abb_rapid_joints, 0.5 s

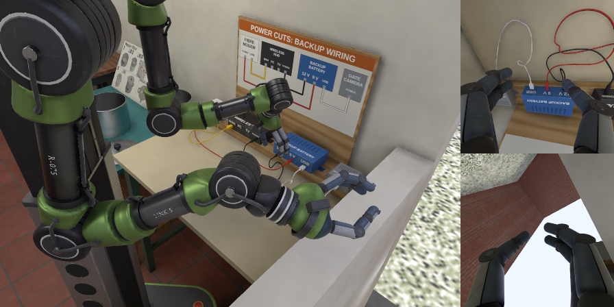R joints 1 -19 141 -16 -57 -52, 531 -202 458, 93 35 -8, -26 81 53, 22, tips 0 -20 146, 12 19 147, -12 19 147. L joints 8 -6 112 -33 -111 -69, 424 318 185, 23 -4 -97, -58 80 -17, 79, tips 0 49 145, 12 -47 146, -12 -47 147. Torso joints 830. Base. Camera 310 -620 865, -3 79 -61, 100 5 2
T_ROB_R: MoveAbsJ [0.9,-19.3,140.9,-16.3,-56.6,-52.2], vmax, fine, tool0;
T_ROB_R: g_MoveTo 22.2;
T_ROB_R: Set_thumb [0.0,-20.4,145.7];
T_ROB_R: Set_index [11.5,19.0,146.7];
T_ROB_R: Set_middle [-11.5,18.7,146.9];
T_ROB_L: MoveAbsJ [8.3,-6.2,112.5,-33.1,-110.9,-69.2], vmax, fine, tool0;
T_ROB_L: g_MoveTo 79.1;
T_ROB_L: Set_thumb [0.0,48.8,145.5];
T_ROB_L: Set_index [11.5,-47.3,146.5];
T_ROB_L: Set_middle [-11.5,-47.4,146.6];
Set_torso [829.9];
Set_base [0.0,0.0,0.0];

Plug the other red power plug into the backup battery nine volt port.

T_ROB_R: MoveAbsJ [0.9,-19.2,140.8,-16.3,-56.7,-52.2], vmax, fine, tool0;
T_ROB_R: Set_thumb [0.0,-20.5,145.6];
T_ROB_R: Set_index [11.5,18.3,146.5];
T_ROB_R: Set_middle [-11.5,18.2,147.0];
T_ROB_L: MoveAbsJ [6.0,-12.0,121.4,-32.2,-109.4,-67.7], vmax, fine, tool0;
T_ROB_L: g_MoveTo 79.0;
T_ROB_L: Set_thumb [0.0,48.2,145.3];
T_ROB_L: Set_index [11.5,-47.1,147.0];
T_ROB_L: Set_middle [-11.5,-47.3,146.7];
